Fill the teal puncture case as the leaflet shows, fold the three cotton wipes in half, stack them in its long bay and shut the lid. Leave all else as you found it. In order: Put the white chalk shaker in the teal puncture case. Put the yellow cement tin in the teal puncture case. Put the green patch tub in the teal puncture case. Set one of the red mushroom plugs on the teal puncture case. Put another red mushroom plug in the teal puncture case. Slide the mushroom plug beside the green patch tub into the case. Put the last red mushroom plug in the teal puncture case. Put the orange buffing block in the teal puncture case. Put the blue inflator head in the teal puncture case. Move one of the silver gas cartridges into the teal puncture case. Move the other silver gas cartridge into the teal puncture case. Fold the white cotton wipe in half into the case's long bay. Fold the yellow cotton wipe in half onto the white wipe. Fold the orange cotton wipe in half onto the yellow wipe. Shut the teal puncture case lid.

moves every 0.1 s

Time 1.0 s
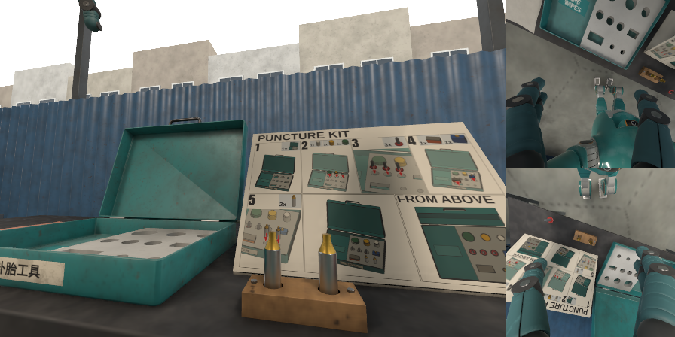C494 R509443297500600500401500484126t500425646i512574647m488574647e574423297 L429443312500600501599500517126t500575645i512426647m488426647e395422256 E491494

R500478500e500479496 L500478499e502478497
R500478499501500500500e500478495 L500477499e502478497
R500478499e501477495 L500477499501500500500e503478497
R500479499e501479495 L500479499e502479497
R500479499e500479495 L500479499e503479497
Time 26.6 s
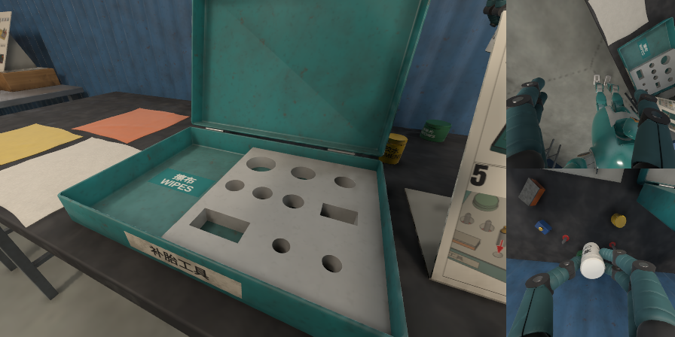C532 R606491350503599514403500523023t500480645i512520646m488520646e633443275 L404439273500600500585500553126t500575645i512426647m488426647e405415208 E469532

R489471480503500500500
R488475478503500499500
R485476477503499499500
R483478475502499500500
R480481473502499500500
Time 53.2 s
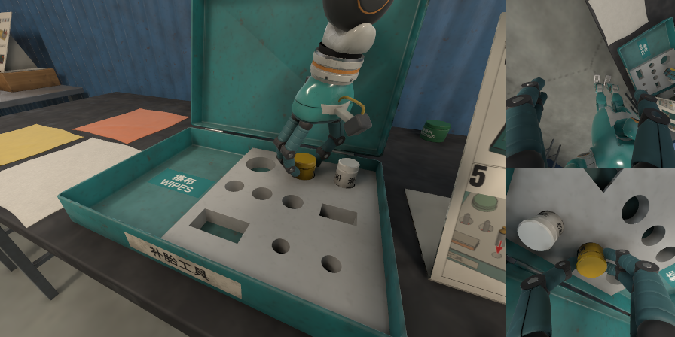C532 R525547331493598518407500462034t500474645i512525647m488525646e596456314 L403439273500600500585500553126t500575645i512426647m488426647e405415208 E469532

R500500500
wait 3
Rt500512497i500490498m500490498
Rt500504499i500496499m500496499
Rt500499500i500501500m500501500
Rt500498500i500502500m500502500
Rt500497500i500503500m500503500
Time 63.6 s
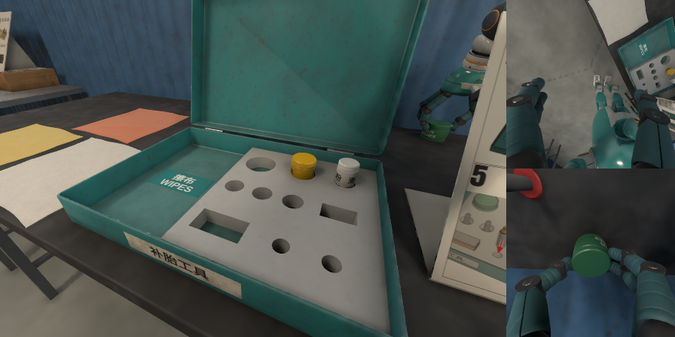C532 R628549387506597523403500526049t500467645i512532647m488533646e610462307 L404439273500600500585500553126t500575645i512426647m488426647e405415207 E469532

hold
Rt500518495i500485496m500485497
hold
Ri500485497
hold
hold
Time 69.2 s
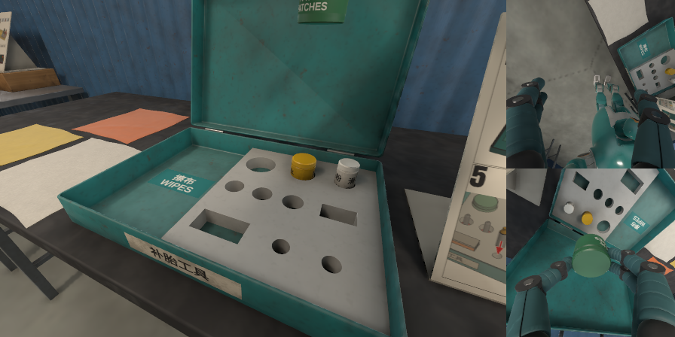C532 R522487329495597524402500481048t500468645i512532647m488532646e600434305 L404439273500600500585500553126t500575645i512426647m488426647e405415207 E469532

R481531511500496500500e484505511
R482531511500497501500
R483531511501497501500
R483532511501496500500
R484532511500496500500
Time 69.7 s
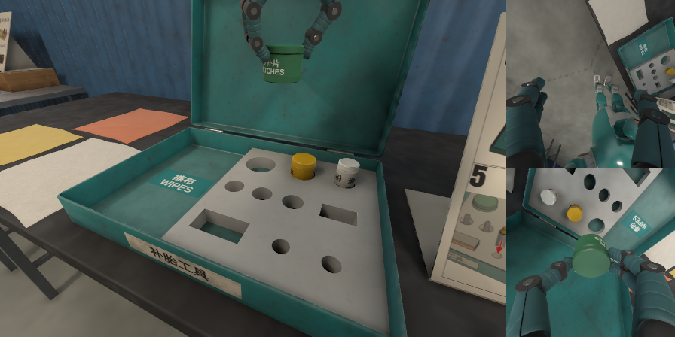C532 R512505335494597524403500474048t500468645i512532647m488532646e591439312 L404439273500600500585500553126t500575645i512426647m488426647e405415207 E469532

R485534510500497500500
R488534508500498500500
R491535506500498500500
R494536504
R496537503e492514506
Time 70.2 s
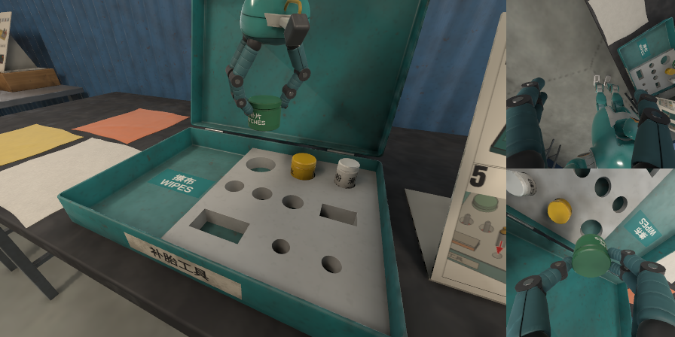C532 R507524339493597523404500471048t500468645i512532647m488532646e583448317 L404439273500600500585500553126t500575645i512426647m488426647e405415207 E469532

R498537501e493513505
R499536500
R500528500
R500519500500500501500
R500508500
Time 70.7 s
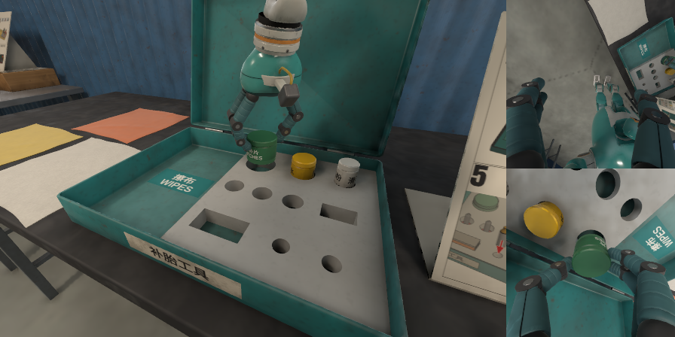C532 R507539339493597523404499471048t500467645i512532647m488533646e580454319 L404439273500600500585500553126t500575645i512426647m488426647e405415207 E469532

R500502500
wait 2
R500501500
R500503500
R500504500
R500504500
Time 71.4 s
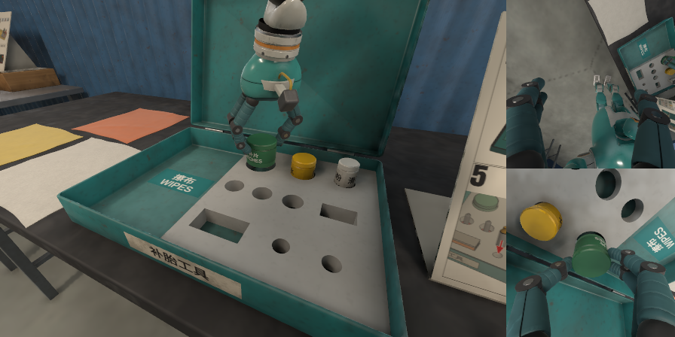C532 R506541339492597523404499471048t500467645i512532647m488533646e580455319 L404439273500600500585500553126t500575645i512426647m488426647e405415207 E469532

R500504500
R500504500
R500504500
R500504500
R500504500
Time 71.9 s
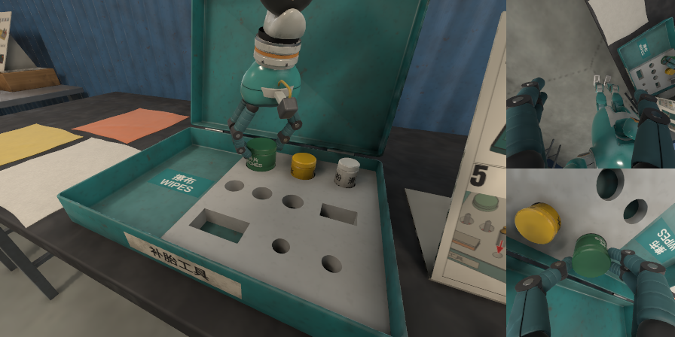C532 R507543339492597523404499471048t500467645i512532647m488533646e580457319 L404439273500600500585500553126t500575645i512426647m488426647e405415207 E469532

R500504500
R500504500
R500504500
R499504500
R499504500
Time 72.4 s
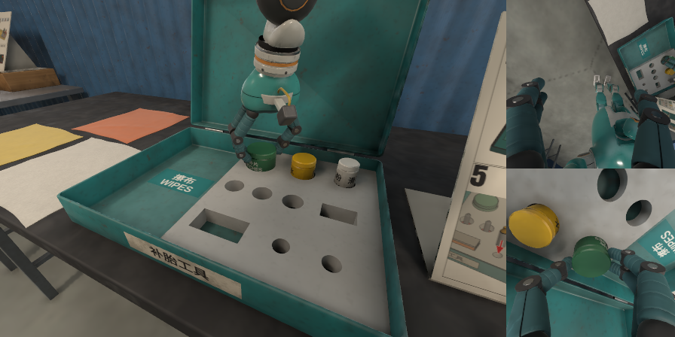C532 R506545339492597523404499471048t500467645i512532647m488533646e579458320 L404439273500600500585500553126t500575645i512426647m488426647e405415207 E469532

R500504500
R501504500
R500504500
R500504500
R500504500
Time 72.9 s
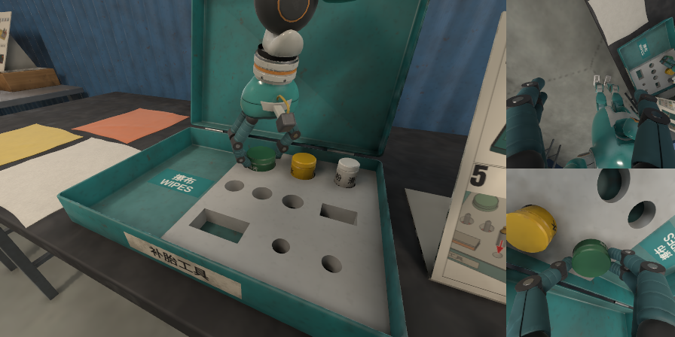C532 R506548339492597523404499471048t500467645i512532647m488533646e579459320 L404439273500600500585500553126t500575645i512426647m488426647e405415207 E469532

R500504500
R500504500
R500505500
R500500500
hold
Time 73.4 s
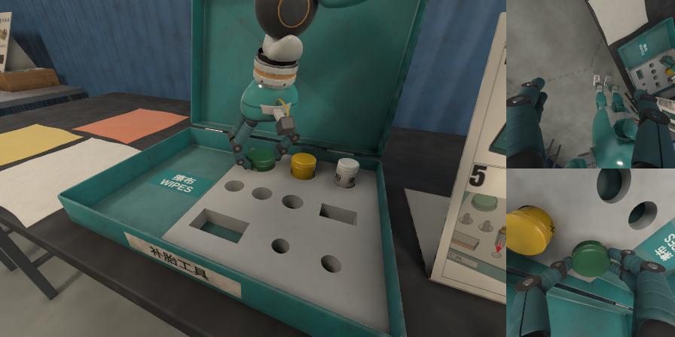C532 R506548339492597523404499471048t500467645i512531646m488532646e579460320 L403439273500600500585500553126t500575645i512426647m488426647e405415208 E469532

hold
hold
hold
hold
Rt500511498i500491499m500492499
Rt500502500i500498500m500499500
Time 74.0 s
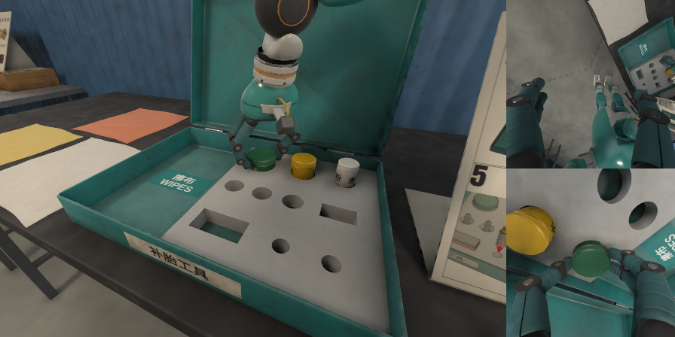C532 R506548339492597523404499471048t500467645i512532646m488532646e579460320 L404439273500600500585500553126t500575645i512426647m488426647e405415207 E469532

Rt500499500i500501500m500501500
Rt500498500i500503500m500502500
Rt500497500i500504500m500504500
Rt500495500i500507500m500506500
Rt500495500i500507500
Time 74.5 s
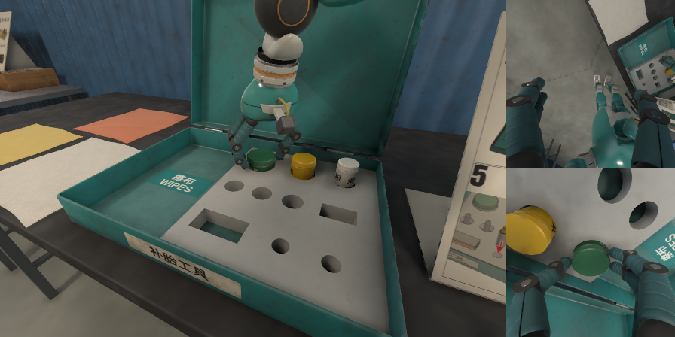C532 R506548339492597523404499471058t500462646i512536646m488537647e579460320 L404439273500600500585500553126t500575645i512426647m488426647e405415207 E469532

Ri500507500m500503500
Ri500505500
Ri500504500
hold
Ri500499500
Ri500498500
Ri500497500
hold
R501497500
R501488499
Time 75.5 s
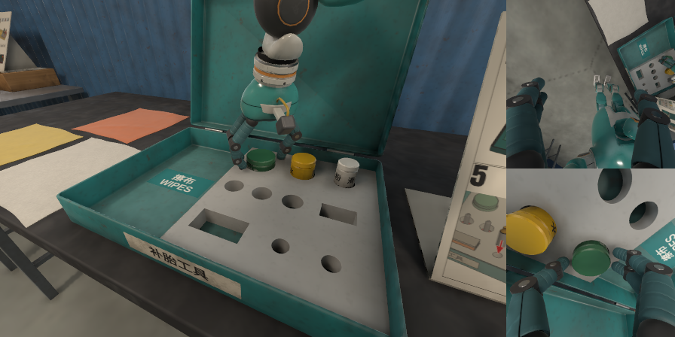C532 R506548339492597523404499471063t500459646i512540646m488539646e579460320 L404439273500600500585500553126t500575645i512426647m488426647e405415207 E469532

R501478497
R501470496
R502464495
R503462494
R505463494t500507500i500493500m500493500 L500500500
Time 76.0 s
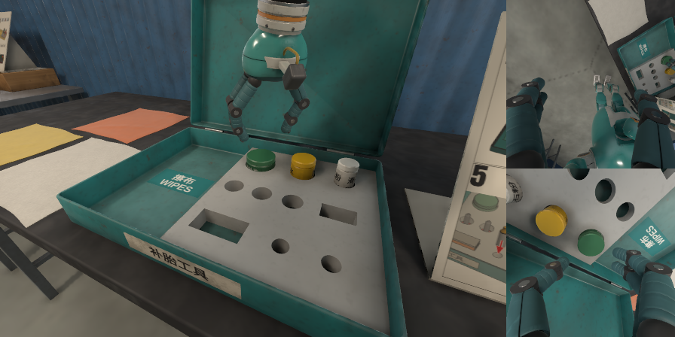C532 R507531337492597523404499471063t500459646i512540646m488539646e583452318 L404439273500600500585500553126t500575645i512426647m488426647e405415207 E469532

R507464493t500512500i500488500m500488500
R509465492499501499500t500512500i500488500m500488500e511481492
R512466491499502499500t500505500i500497500m500497500e512481491
R514467490499502499500t500506498i500495499m500495499e514483490
R515467489499502499500t500504500i500495500m500495500
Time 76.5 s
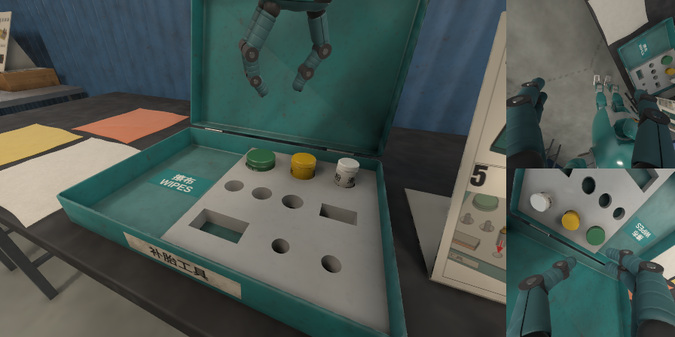C532 R513512332494597522404500473041t500471645i512529646m488529646e590442313 L403439274500600500585500553126t500575645i512426647m488426647e405415208 E469532

R515465489499502500500t500504500i500495500m500495500
R515467489499503500500t500500501i500499500m500499500
R516468489499503499500t500508498i500494499m500494499
R517469490499502499500t500502500i500499500m500498500
R518471492499502499500t500508498i500494499m500494499
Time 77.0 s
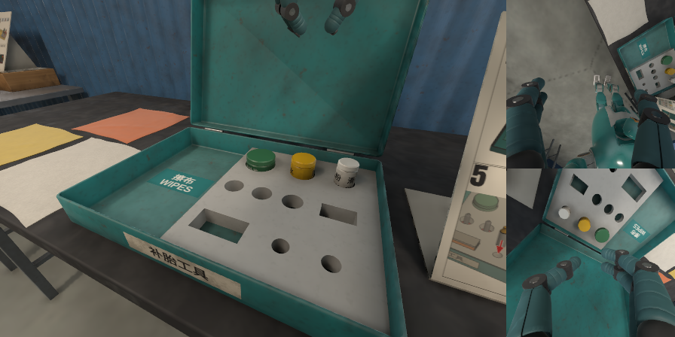C532 R522494326495598521403500477027t500478644i512523646m488522646e599436307 L403439273500600500585500553126t500575645i512426647m488426647e405415207 E469532

R521475493499502499500t500497501i500501501m500502501
R524478494499502499500
R528482497500502500500
R530486499500502500500
R534491500500503499500
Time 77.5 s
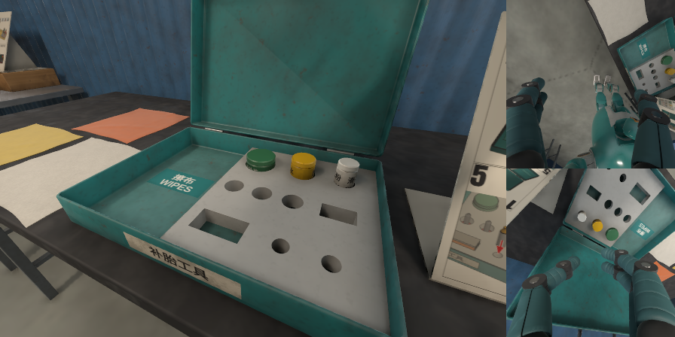C532 R535482324496598521402500481031t500476645i512523647m488524647e611435298 L404439273500600500585500553126t500575645i512426647m488426647e405415207 E469532

R536494502500503499500
R537495503500502500500
R538496503500502500500
R538496503500502500500
R538496504500503500500
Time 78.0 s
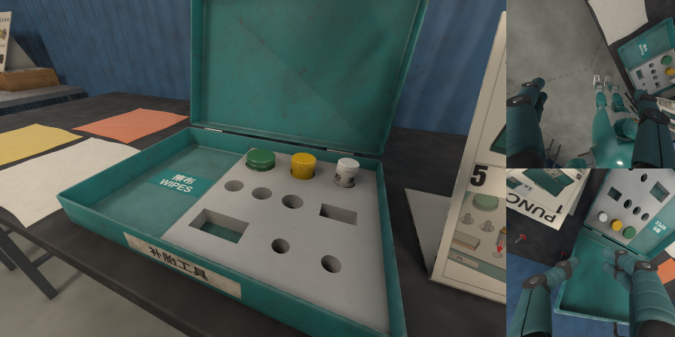C532 R556479325497598521401500485031t500475645i512523647m488524647e625439285 L404439273500600500585500553126t500575645i512426647m488426647e405415207 E469532

R538496504500503499500
R532497503
R517498501500501500500
hold
hold
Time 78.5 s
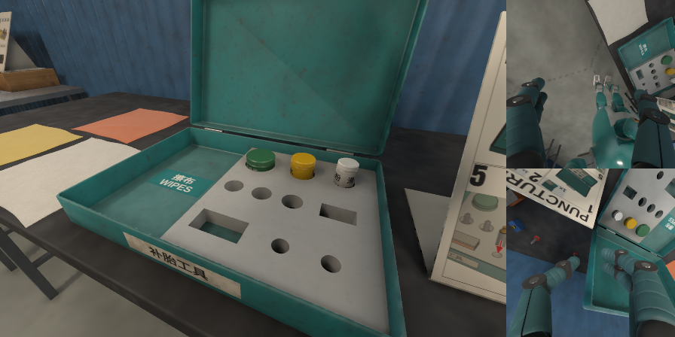C532 R569478326497598521401500489031t500475645i512523647m488524647e631441276 L404439273500600500585500553126t500575645i512426647m488426647e405415208 E469532

hold
hold
R515499503500501500500e505506494
R530499507500502500500
R534500510500502500500
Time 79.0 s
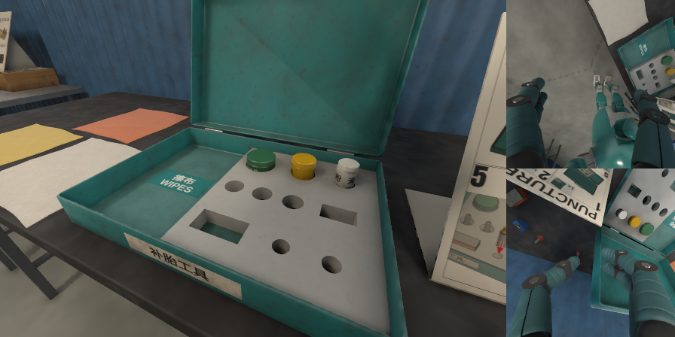C532 R575478328498598521401500490031t500475645i512523647m488524647e634443273 L404439273500600500585500553126t500575645i512426647m488426647e405415207 E469532

R531503513499502499500
R527505518499501499500
R524508523498500500500
R521511526498499500500
R519512529498499499500
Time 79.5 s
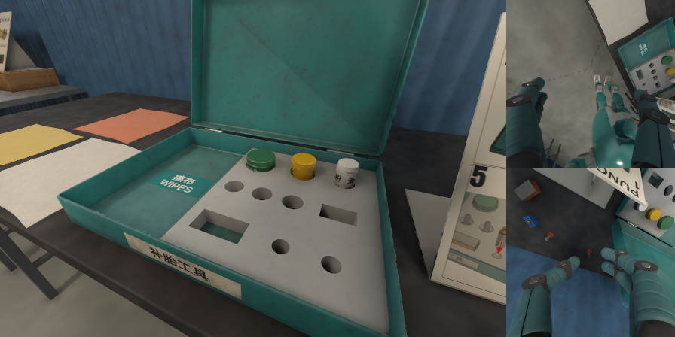C532 R589481338498598518400500491031t500475645i512523647m488524647e635444270 L403439273500600500585500553126t500575645i512426647m488426647e405415207 E469532

R518513531498499499500
R517514532498499500500
R516515532498499500500
R515515531498499499500
R512516530498500499500
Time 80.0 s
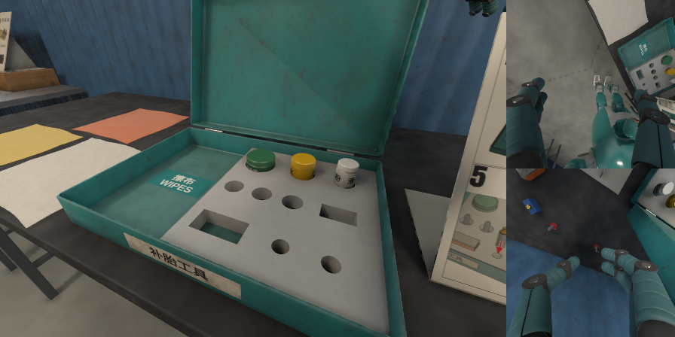C532 R599489355498599513401500489031t500475645i512523647m488524647e629442280 L404439273500600500585500553126t500575645i512426647m488426647e405415207 E469532

R508517529498500499500
R503519527498499500500
R498521526497499500500
R493523525497500499500
R489524523497500499500
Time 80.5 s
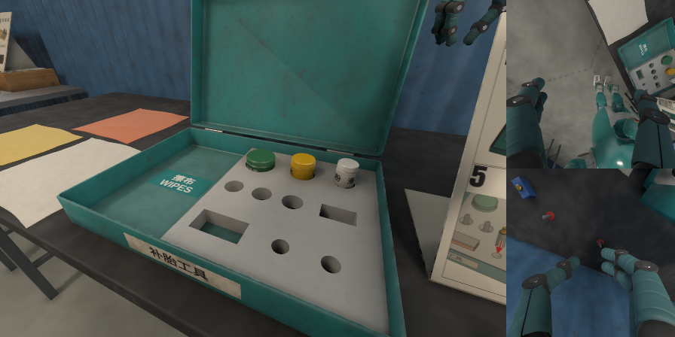C532 R600500370499600507401500488031t500475645i512523647m488524647e620442293 L404439273500600500585500553126t500575645i512426647m488426647e405415207 E469532

R486526522497500499500
R484527521497500500500
R484529519497500500500e474509524
R486530516497501499500e474510522
R488532513
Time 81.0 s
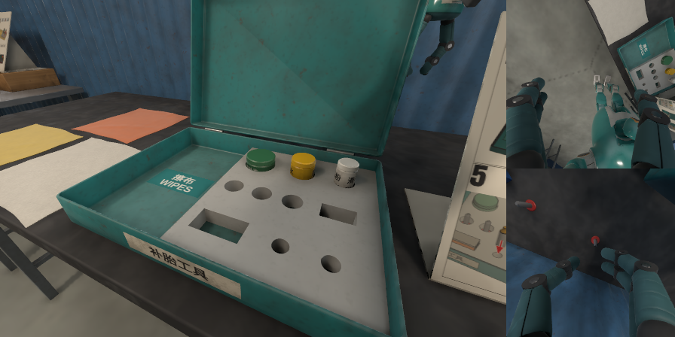C532 R592516380500600501401500488031t500475645i512523647m488524647e605447307 L403439273500600500585500553126t500575645i512426647m488426647e405415208 E469532

R492533509500500500500
R495537505
R496536503
R497528502
R498518501
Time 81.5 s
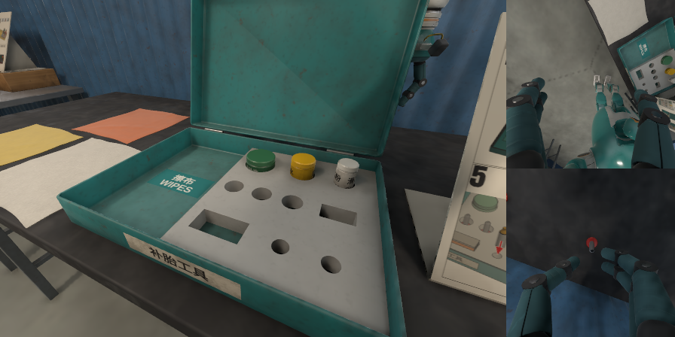C532 R589534383500600500401500488031t500475645i512523647m488524647e601456312 L404439273500600500585500553126t500575645i512426647m488426647e405415207 E469532

R499508500
hold
hold
hold
R501505500i500499500m500499500
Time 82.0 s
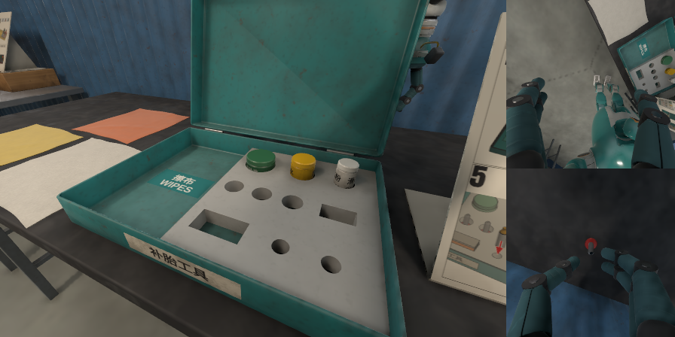C532 R588536383500600501401501488031t500475645i512523647m488524647e600457312 L404439273500600500585500553126t500575645i512426647m488426647e405415207 E469532

R501509501t500505499i500496499m500495499
R501514501t500501500i500499500m500499500
R501516501t500507498i500494498m500494498
R502518501499500501500t500499500i500501500m500501500e494508504
R501517502
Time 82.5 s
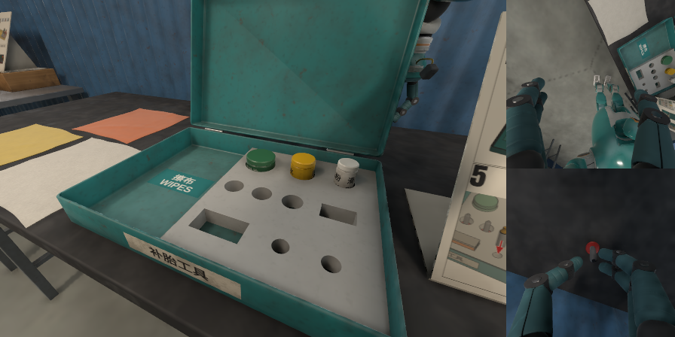C532 R589544384500600499401500488024t500479644i512520646m488520646e599460313 L403439274500600500585500553126t500575645i512426647m488426647e405415208 E469532

R500513502t500497501
R500507501
R501504500
hold
R500500500
hold
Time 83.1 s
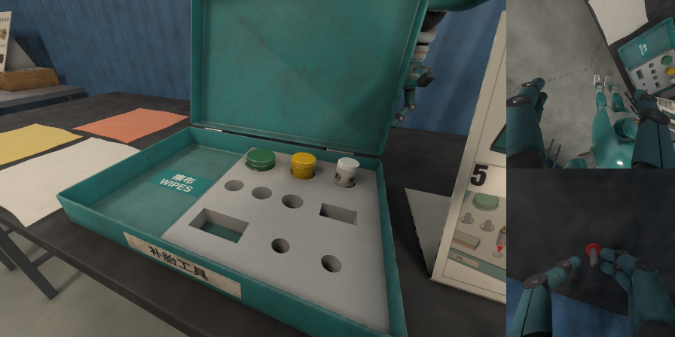C532 R589547384500600500401500488028t500477645i512522646m488522646e597463314 L404439273500600500585500553126t500575645i512426647m488426647e405415207 E469532

Rt500504500i500497500m500496500
Ri500496500
Rt500504500i500496500m500496500
Rt500504500i500496500m500495500
Rt500504500i500496500
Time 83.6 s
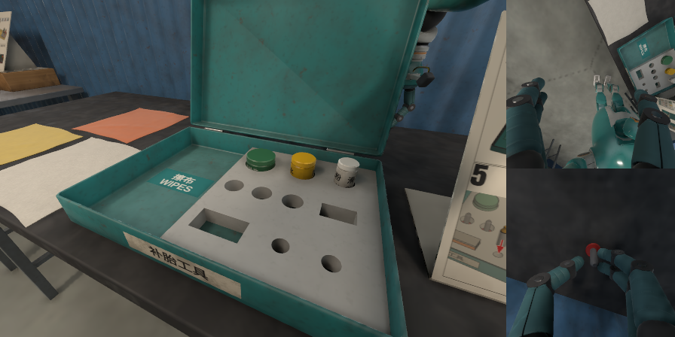C532 R589547384500600500401500488018t500482645i512517646m488517646e597463314 L404439273500600500585500553126t500575645i512426647m488426647e405415208 E469532

Rt500504500i500496500m500495500
Rt500504500i500496500m500495500
Rt500504500i500496500m500495500
Rt500504500i500496500m500495500
Rt500504500i500496500m500495500
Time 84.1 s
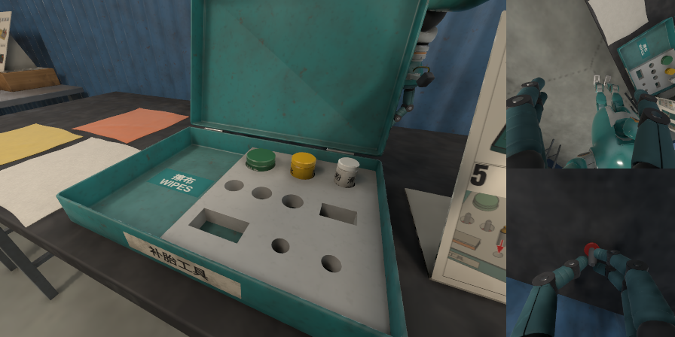C532 R589547384500600500401500488006t500488645i512512646m488510647e597463314 L404439273500600500585500553126t500575645i512426647m488426647e405415208 E469532

Rt500504500i500496500m500495500
Rt500499500i500495500m500495500
Rt500501499i500499499m500499499
Rt500505497i500497498m500498498
Rt500509496i500496498m500497498
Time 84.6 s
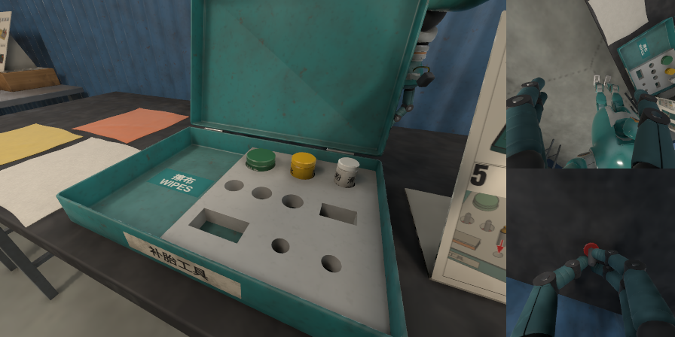C532 R589547384500600500401500488002t500489645i512510646m488507646e597463314 L404439273500600500585500553126t500575645i512426647m488426647e405415208 E469532

Rt500509497i500495498m500496498
Rm500495498
Rt500506498
Ri500494498m500495498
hold
Rt500505498i500495498m500497499
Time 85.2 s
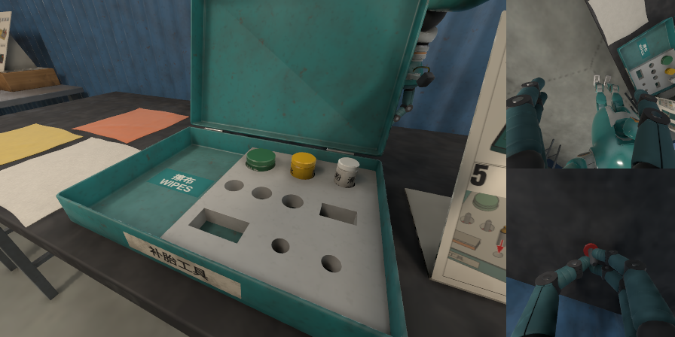C532 R589547384500600500401500488000t500492644i512510646m488505645e597463314 L404439273500600500585500553126t500575645i512426647m488426647e405415208 E469532

Rt500503499i500496499m500499500
hold
R500499500
R500491500t500504498i500495498m500498499
R500481500
R500471499
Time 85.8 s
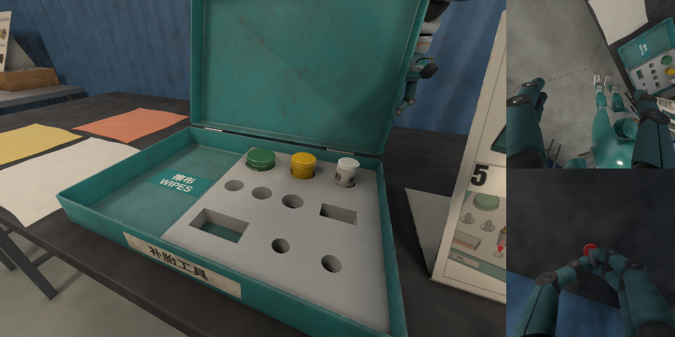C532 R589542384500600500401500488000t500492644i512510646m488505645e598461314 L404439273500600500585500553126t500575645i512426647m488426647e405415207 E469532

R501464499
R501462498
R502462497
R505464494500500500500e509480490
R507465491501500500500
